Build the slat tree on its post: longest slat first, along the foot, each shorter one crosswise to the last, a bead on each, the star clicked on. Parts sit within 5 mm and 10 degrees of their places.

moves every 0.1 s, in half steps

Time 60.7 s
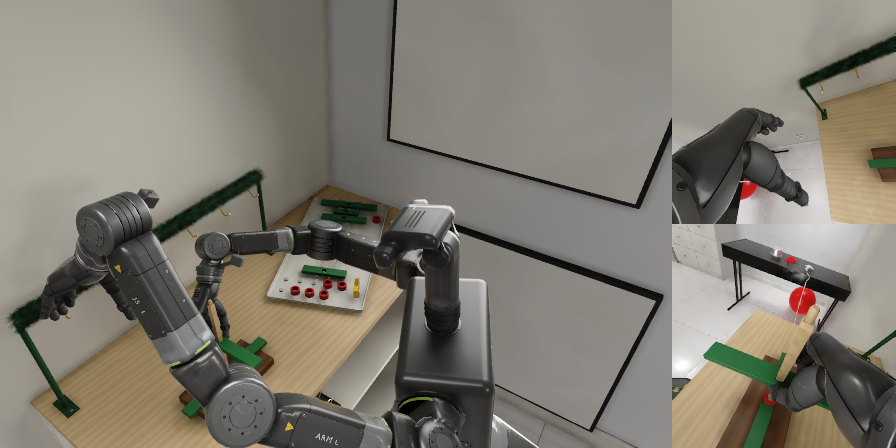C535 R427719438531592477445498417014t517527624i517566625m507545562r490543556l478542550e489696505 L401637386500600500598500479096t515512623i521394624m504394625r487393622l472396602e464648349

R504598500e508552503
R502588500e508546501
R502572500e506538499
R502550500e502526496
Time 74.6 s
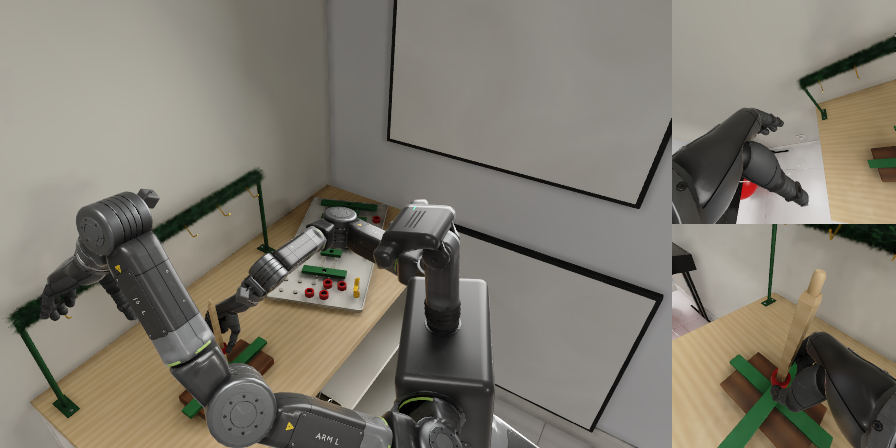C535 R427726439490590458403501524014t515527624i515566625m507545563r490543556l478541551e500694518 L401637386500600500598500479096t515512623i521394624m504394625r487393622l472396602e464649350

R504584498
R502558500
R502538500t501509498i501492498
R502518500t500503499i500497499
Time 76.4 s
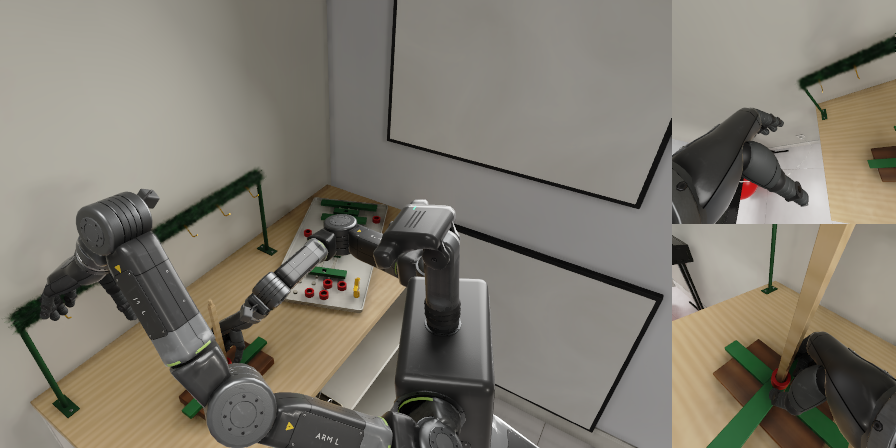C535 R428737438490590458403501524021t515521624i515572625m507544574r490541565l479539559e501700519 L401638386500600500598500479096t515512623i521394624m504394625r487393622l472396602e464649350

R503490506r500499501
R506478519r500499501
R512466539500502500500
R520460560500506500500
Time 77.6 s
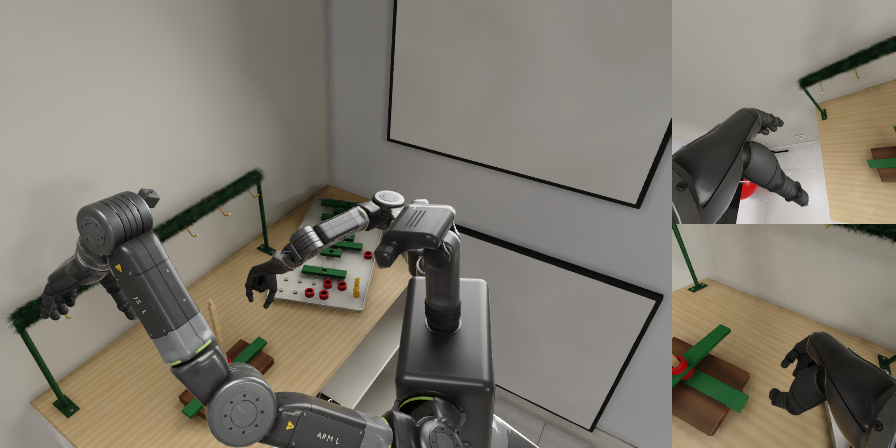C535 R445728484478590463414500552022t515521624i515572625m507544574r490540566l478539560e535694539 L401637386500600500598500479096t515512623i521394624m504394625r487393622l472396602e464649350

R550500609500526500500
R550502609500526500500
R550502609502526500500
R550502607500526500500
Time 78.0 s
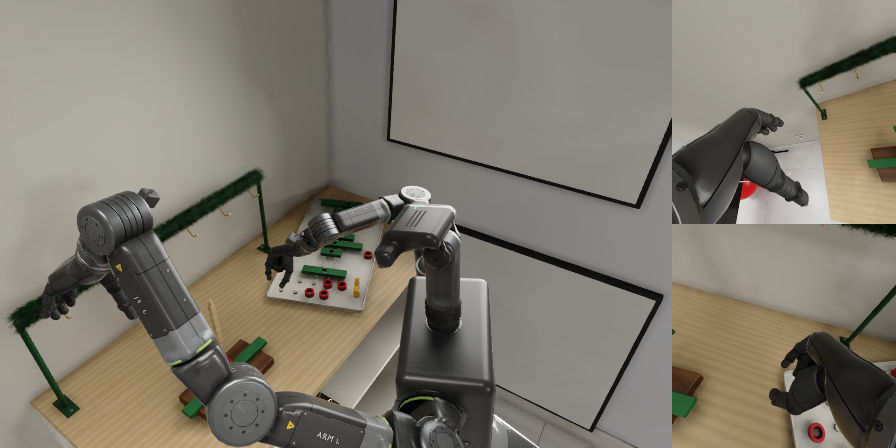C535 R454729506472590467425500566022t515521624i515572625m507544574r490540566l478539560e554693543 L401637387500600500598500479096t515512623i521394624m504394625r487393622l472396602e464649350

R548502607500528498500
R548502609500528498500
R550502609502528500500
R550502611502528500500
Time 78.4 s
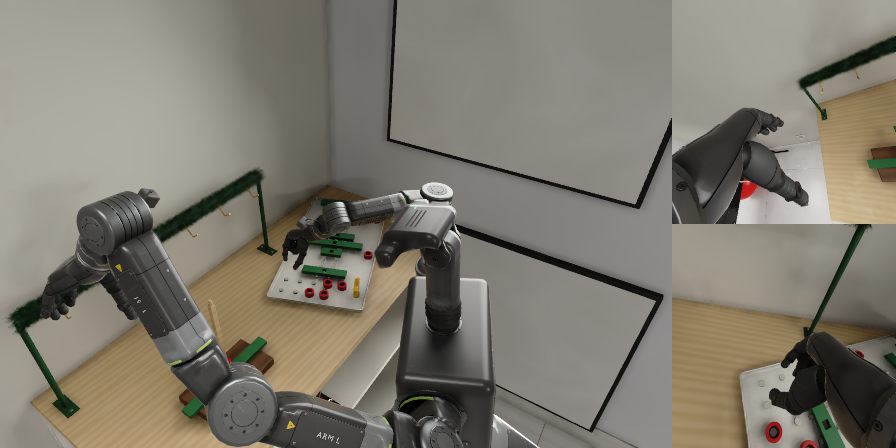C535 R463730528466590473438500578022t515521624i515572625m507544574r490540566l478539560e570690542 L401638387500600500598500479096t515512623i521394624m504394625r487393622l472396602e464649350

R550502609502526500500
R548502607500526500500e553490489
R550502607500528500500e547496488
R550502609500528500500
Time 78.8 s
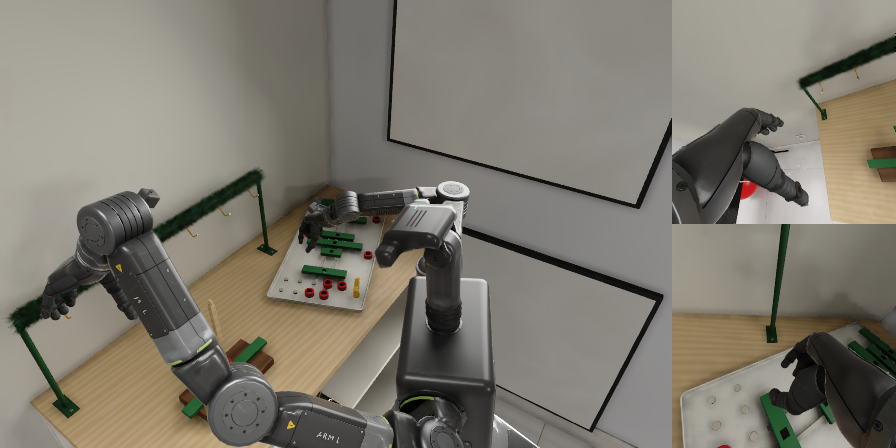C535 R473731549462590479453501588022t515521624i515572625m507544574r490540566l478539560e581688540 L401637387500600500598500479096t515512623i521394624m504394625r487393622l472396602e464649350

R550502607502526500500
R548502607502526500500
R548502607502528500500
R548500609500528500500
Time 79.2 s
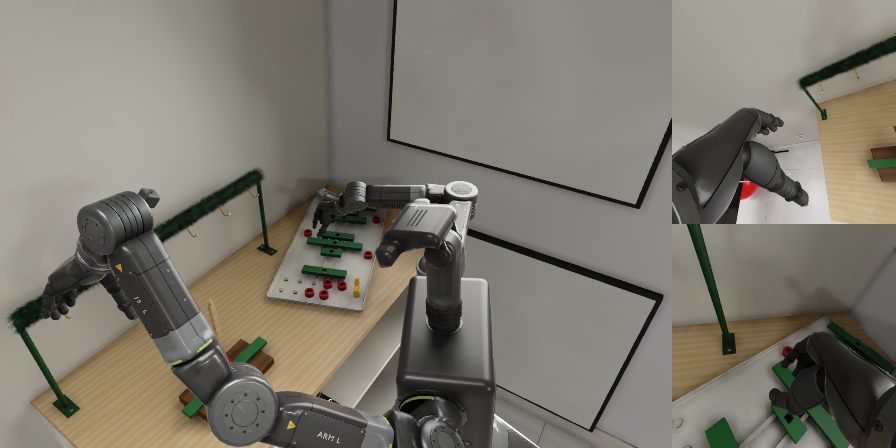C535 R482732571459590487470500595022t515521624i515572625m507544574r490540566l478539560e587687538 L401637387500600500598500479096t515512623i521394624m504394625r487393622l472396602e464649350

R550502609500528498500
R548502607500528498500
R548502607502528500500
R548502607502526500500
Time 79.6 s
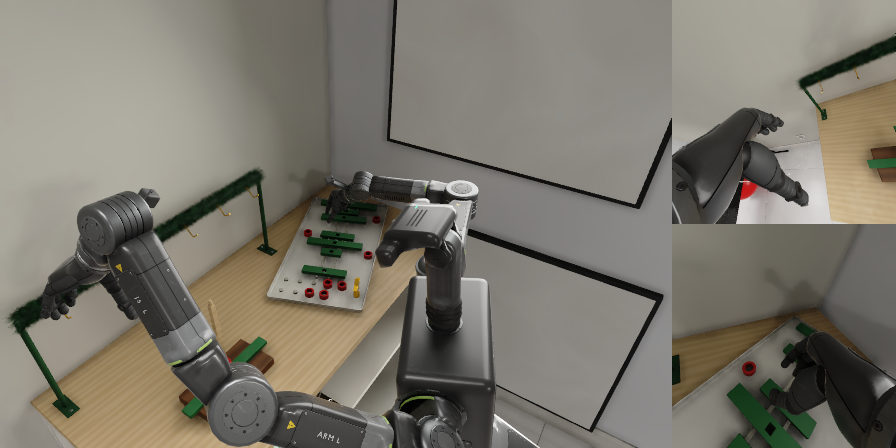C535 R491733593458590494487501599022t515521624i515572625m507544574r490540566l478539560e587686538 L401637387500600500598500479096t515512623i521394624m504394625r487393622l472396602e464649349

R548504609502528500500e483510506
R548506607502528500500
R548508607502528500500
R548510607502528500500
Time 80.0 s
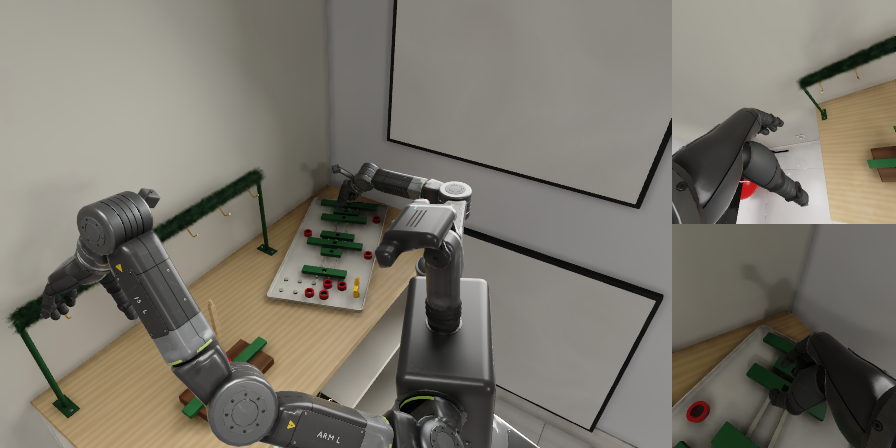C535 R500735614457590502505501600022t515521624i515572625m507544574r490540566l478539560e583687539 L401637387500600500598500479096t515512623i521394624m504394625r487393622l472396602e464649350

R545516601502526500500
R540524590502524500500
R531528573502518498500
R523530550502514498500
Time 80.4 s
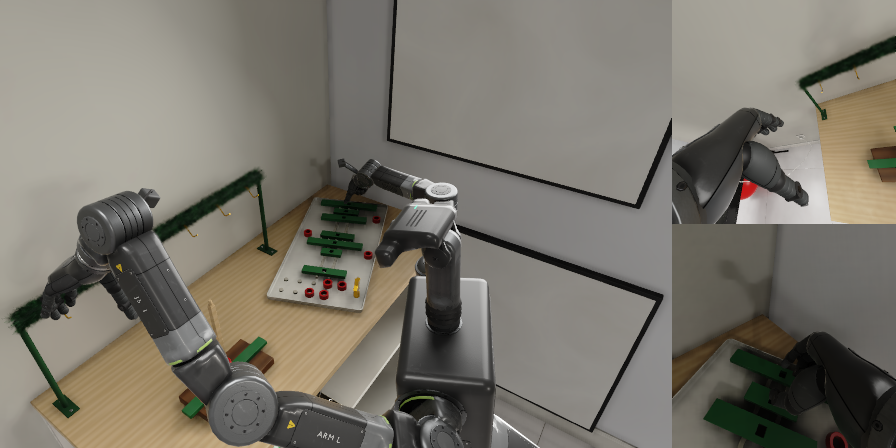C535 R507740631458591508519500598022t515521624i515572625m507544574r490540566l478539560e574690541 L401637387500600500598500479096t515512623i521394624m504394625r487393622l472396602e464649349

R513522529
R507510511
R502498500500502500500
R500496496
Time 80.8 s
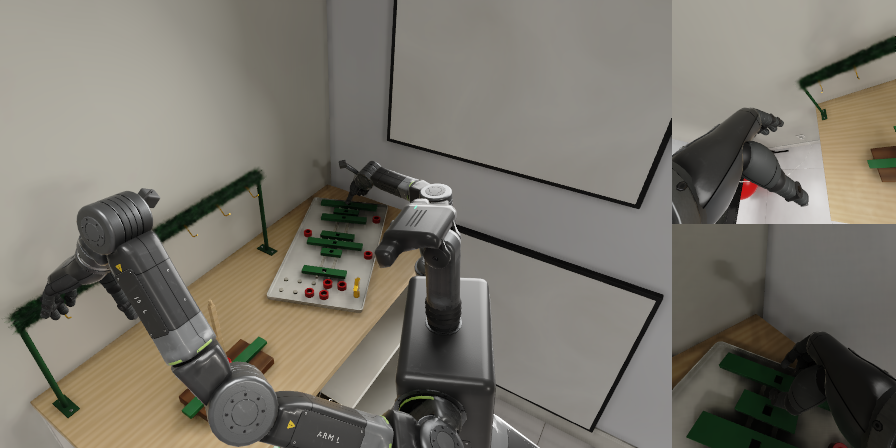C535 R509742634459591509522500598022t515521624i515572625m507544574r490540566l478539560e571691542 L401637386500600500598500479096t515512623i521394624m504394625r487393622l472396602e464649349

hold
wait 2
R500496496
hold
R500496496
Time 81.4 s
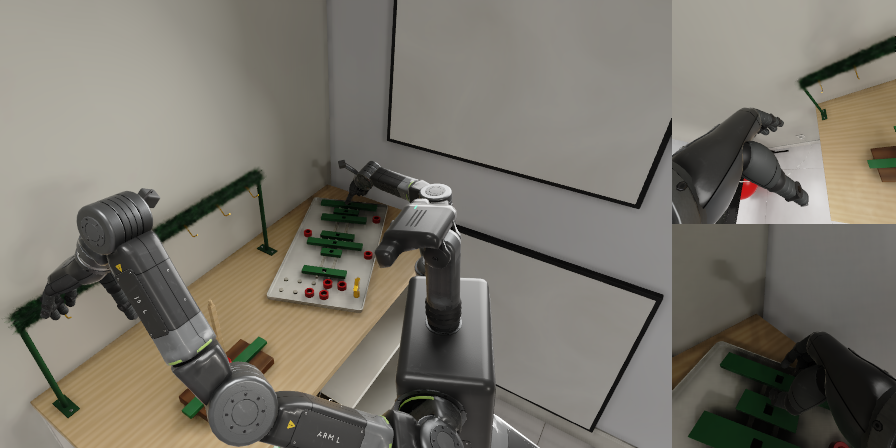C535 R508742634459591509522500598022t515521624i515572625m507544574r490540566l478539560e571691542 L401637387500600500598500479096t515512623i521394624m504394625r487393622l472396602e464649349

R500496496
hold
hold
R503506506
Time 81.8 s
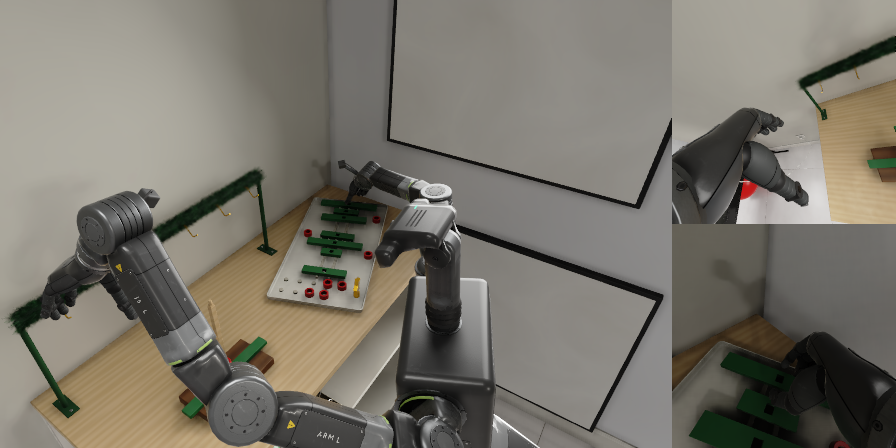C535 R508742634459591509522500598022t515521624i515572625m507544574r490540566l478539560e571691542 L401637387500600500598500479096t515512623i521394624m504394625r487393622l472396602e464649349

R505518514
R503530512
R502534504
R500530498
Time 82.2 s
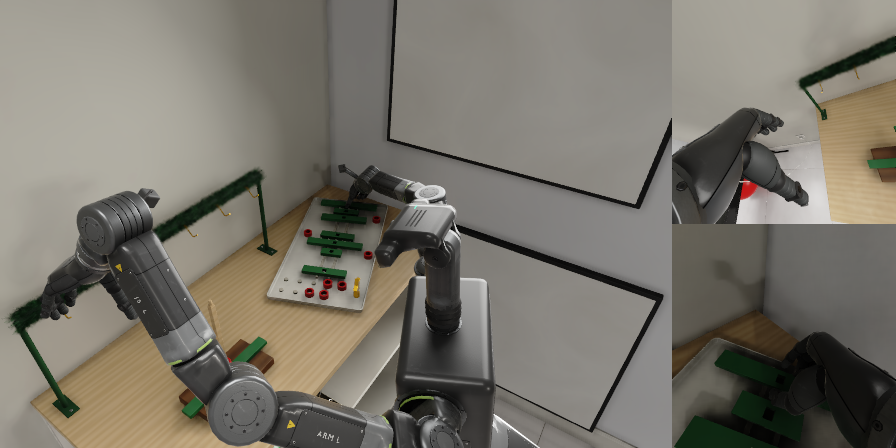C535 R508749636459591509522500598022t515521624i515572625m507544574r490540566l478539560e567692542 L401638387500600500598500479096t515512623i521394624m504394625r487393622l472396602e464649349

R502520498
R502508498
hold
hold
Rt500502500i500497500
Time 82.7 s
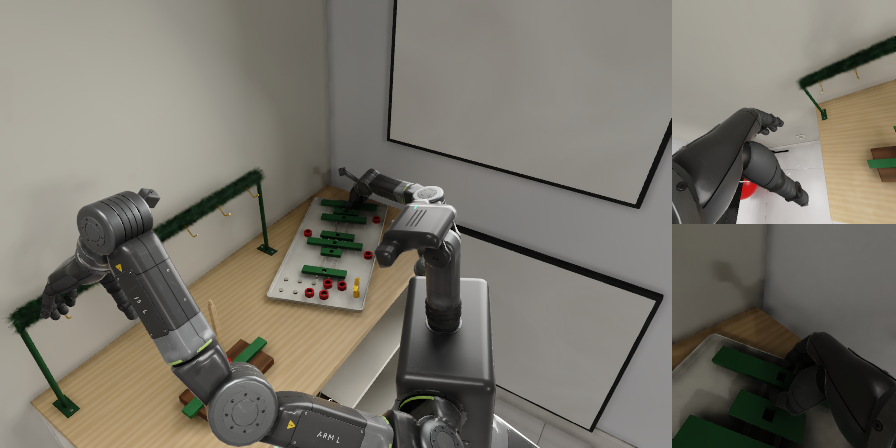C535 R509751636459591509522500598022t515521624i515572625m507544574r490540566l478539560e566693542 L401637387500600500598500479096t515512623i521394624m504394625r487393622l472396602e464649349

Rt500504500i500495500
Rt500504500i500495500
Rt500504500i500495500
Ri500494500
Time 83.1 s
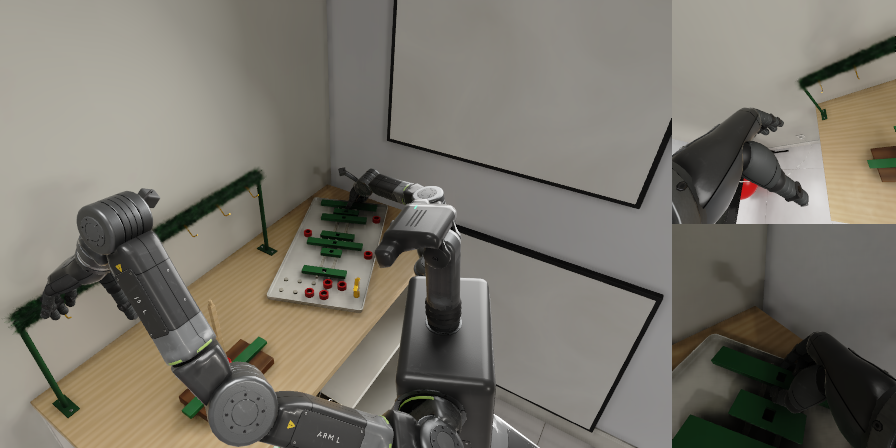C535 R509751636459591509522500598016t515525624i515568626m507544574r490540566l478539560e566693542 L401637386500600500598500479096t515512623i521394624m504394625r487393622l472396602e464649349

Ri501496499
Rt501510498i502489497m500500498r500500498l501501498
Rt501519495i503482494m500500497r500500497
Rt502522493i503481493l501500497
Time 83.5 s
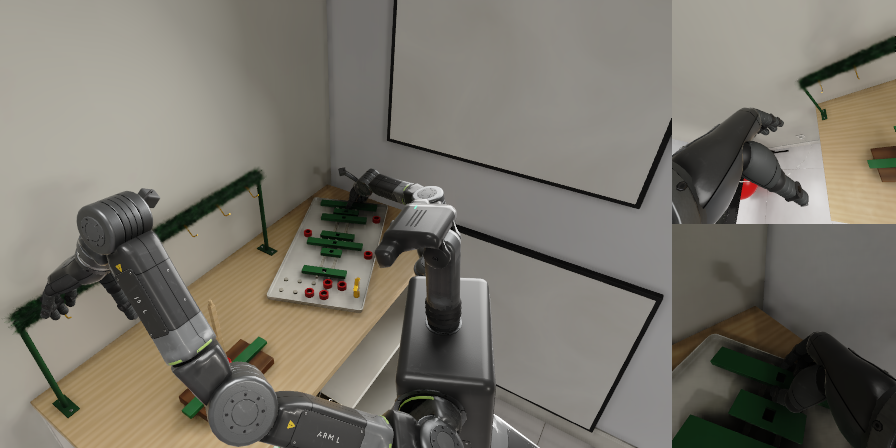C535 R509751636459591509522500598014t515526624i515566625m507544572r490540564l479540558e566693542 L401637387500600500598500479096t515512623i521394624m504394625r487393622l472396602e464649349

Rt502522493i503479493m500500497r500500497l500500497
Rm500500497r500500497
Rt502521494m500500497r500500497l500500498
Rm500500497r500500497l501501498
hold
